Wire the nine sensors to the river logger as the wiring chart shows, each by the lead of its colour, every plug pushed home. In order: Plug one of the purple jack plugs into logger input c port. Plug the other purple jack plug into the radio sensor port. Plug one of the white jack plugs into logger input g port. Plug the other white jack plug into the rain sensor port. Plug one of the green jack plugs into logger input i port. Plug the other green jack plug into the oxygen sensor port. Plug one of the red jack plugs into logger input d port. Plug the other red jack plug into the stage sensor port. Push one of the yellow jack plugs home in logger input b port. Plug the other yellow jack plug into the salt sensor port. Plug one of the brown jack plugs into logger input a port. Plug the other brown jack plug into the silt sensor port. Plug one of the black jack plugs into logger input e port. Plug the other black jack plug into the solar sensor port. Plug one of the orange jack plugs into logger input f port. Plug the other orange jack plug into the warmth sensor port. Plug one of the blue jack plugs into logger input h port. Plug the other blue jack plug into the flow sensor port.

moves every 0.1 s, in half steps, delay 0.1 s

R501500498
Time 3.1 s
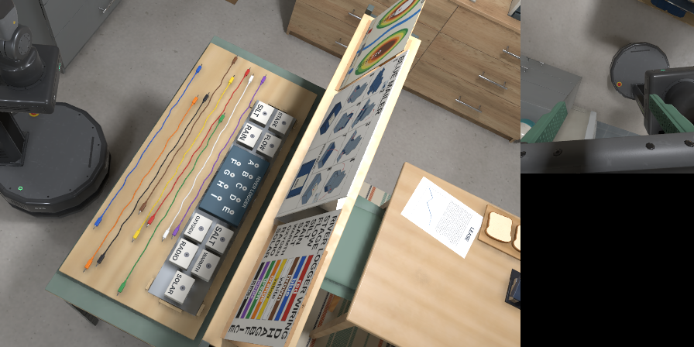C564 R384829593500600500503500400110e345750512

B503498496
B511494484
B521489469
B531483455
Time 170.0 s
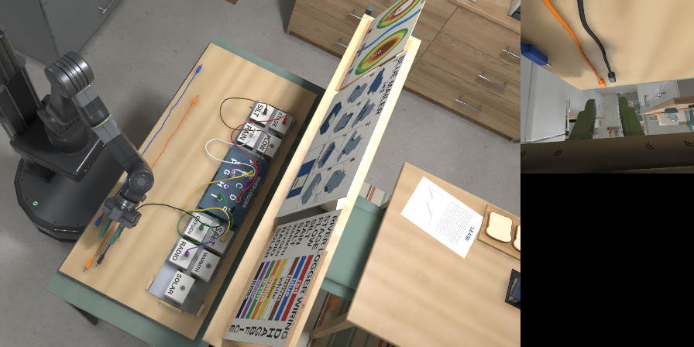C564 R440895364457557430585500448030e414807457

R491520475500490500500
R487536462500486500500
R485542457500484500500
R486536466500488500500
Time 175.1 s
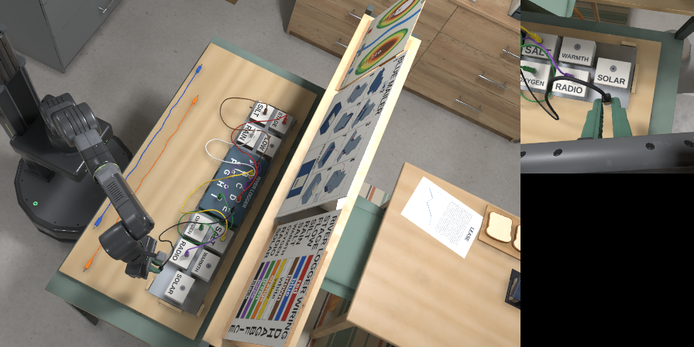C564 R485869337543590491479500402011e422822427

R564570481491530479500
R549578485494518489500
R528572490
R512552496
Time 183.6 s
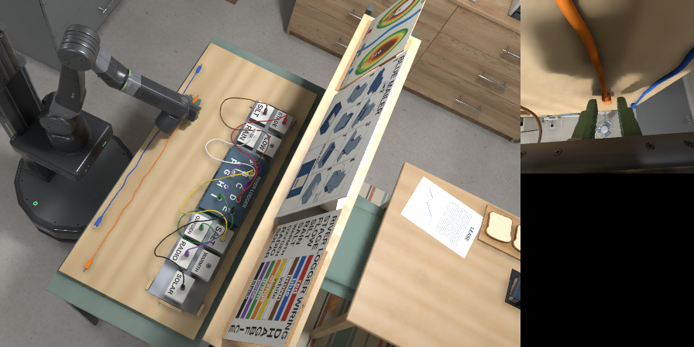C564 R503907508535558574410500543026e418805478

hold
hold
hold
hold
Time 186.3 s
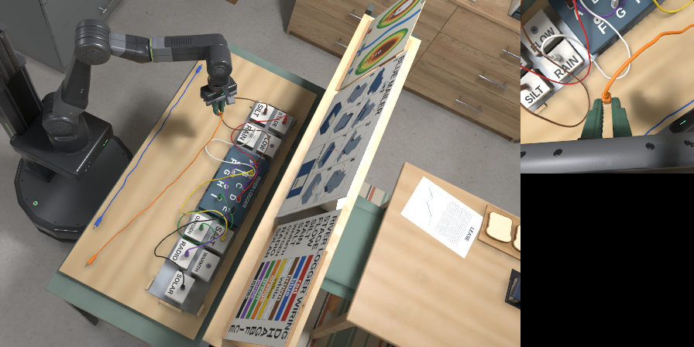C564 R524867471510598484416500445011e426808486

R535502441477462478500
R535508439477460476500
R535516439480460475500
R537528440484460476500
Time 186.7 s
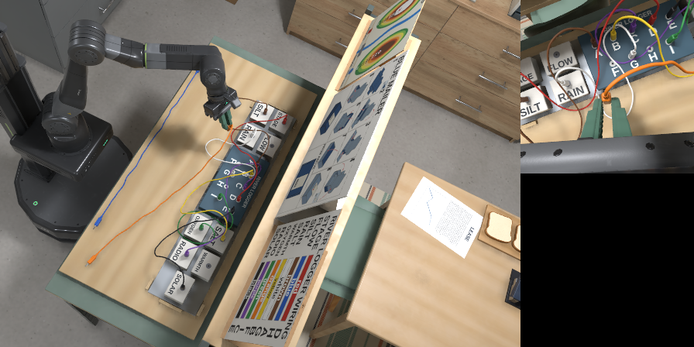C564 R532868458532591473436500423011e422806484

R540552438487464478500
R541574441490472481500
R531582456494484487500
R519574475
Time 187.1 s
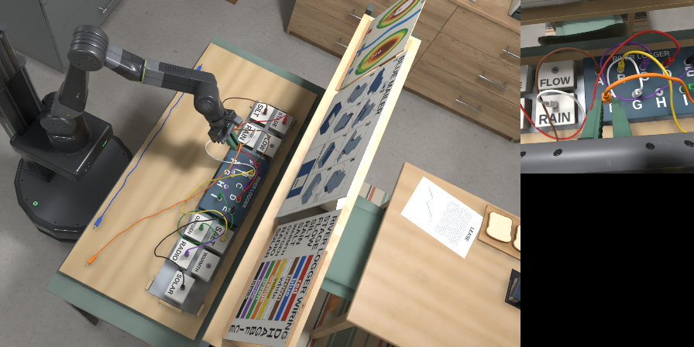C564 R541881445551583475457499410011e424807480

R508554490
R501536496
R499516497
hold
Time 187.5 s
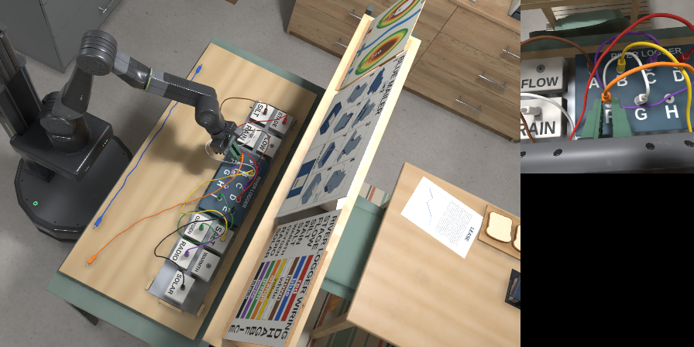C564 R543892443552582476458500409011e430809479

hold
hold
R496506500
R496514499
R498510495
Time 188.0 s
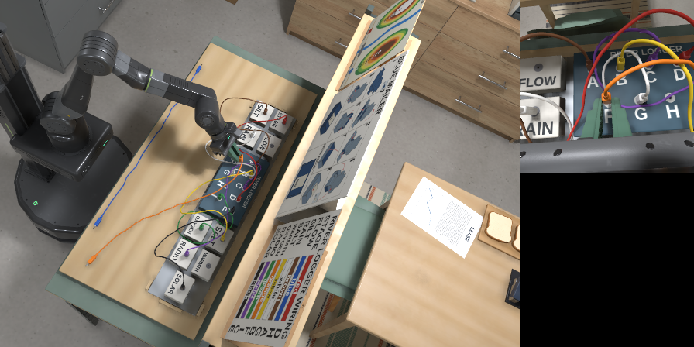C564 R543893442552582476458500409011e430810479

R498504488
R499500482
R501498481
hold
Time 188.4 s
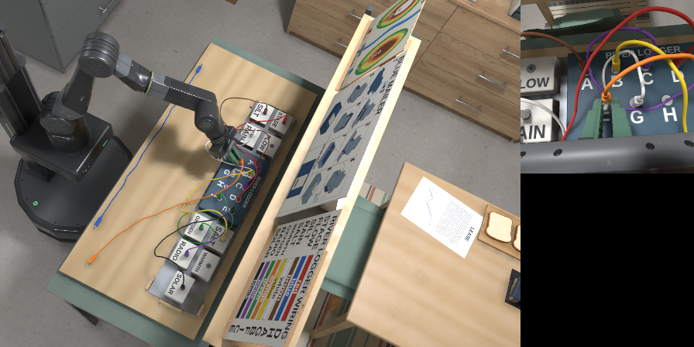C564 R543895439552582476458500409011e431810478

R497498503
R493498517
R494496521
R496496516
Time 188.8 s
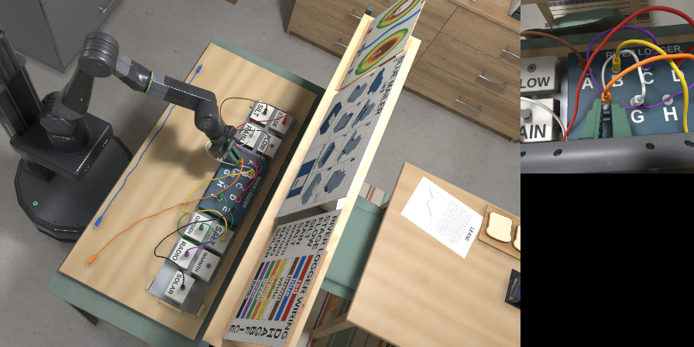C564 R543894441552582476458500409011e431810478

R497500507
R499508502
R498516499
R498522499
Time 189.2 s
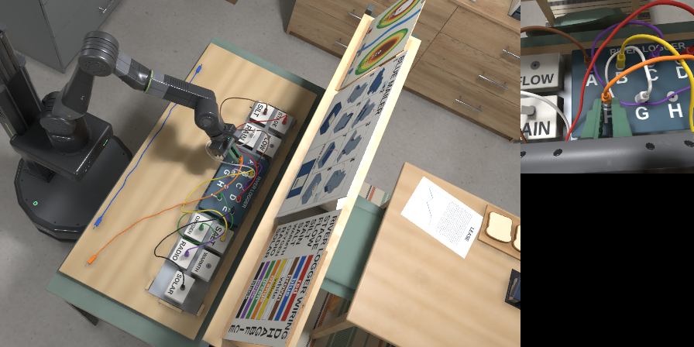C564 R543895442552582475458500409011e431810478

R497526501
R497528501
R497532501
hold
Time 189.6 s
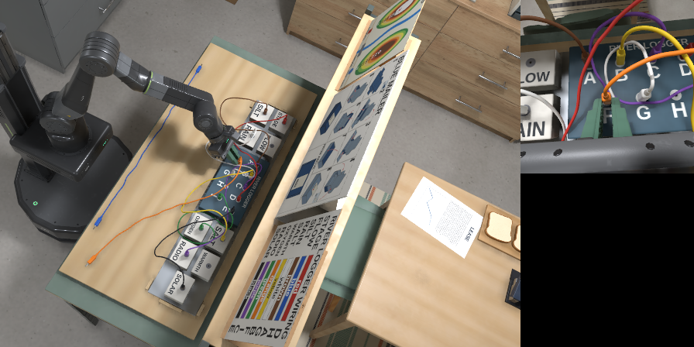C564 R543898442554580475458500409011e432810478

R497516501
R497506501
R497498501
R497496501
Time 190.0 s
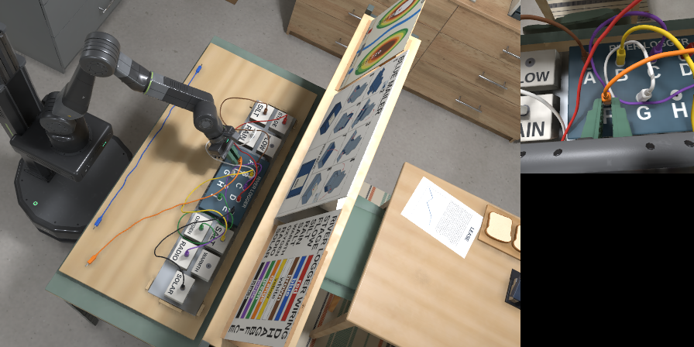C564 R543898442553581475458500409011e432810478

hold
R497496501
hold
R497496501500500500519
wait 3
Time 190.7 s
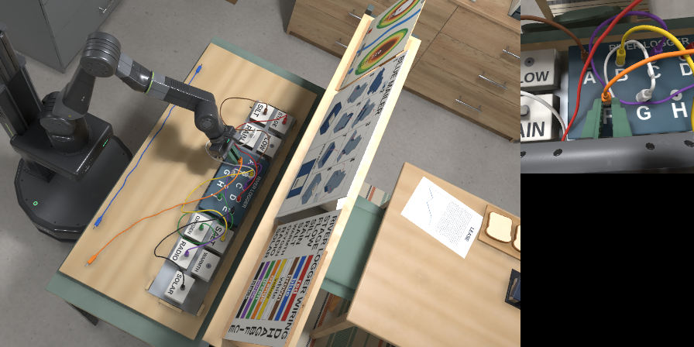C564 R543898442552582475457500409011e432811478

hold
hold
R496494500
R484474507
R467452513
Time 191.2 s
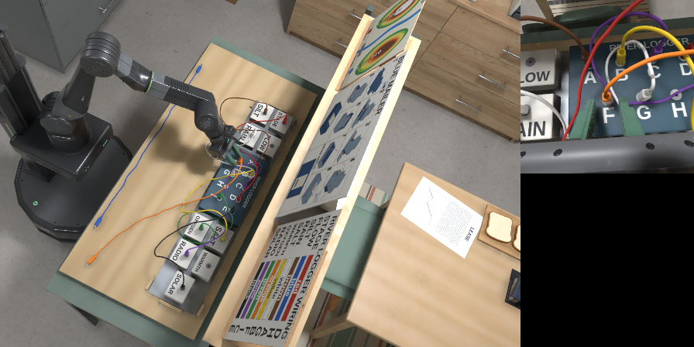C564 R543898442552582475458500409030e432810478

R445430508501498503500
R428416497502494505500
R418422469504486510500
R413438443506476517500
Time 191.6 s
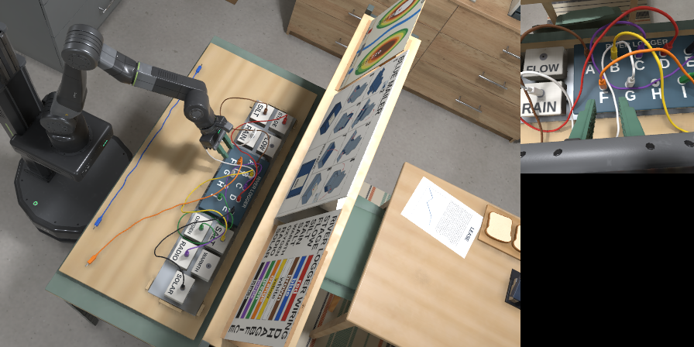C564 R532883444551583477460500409030e417805479

R414458431508468527500
R413472426509462532500
R415482427505460535500
R415490427503462536500
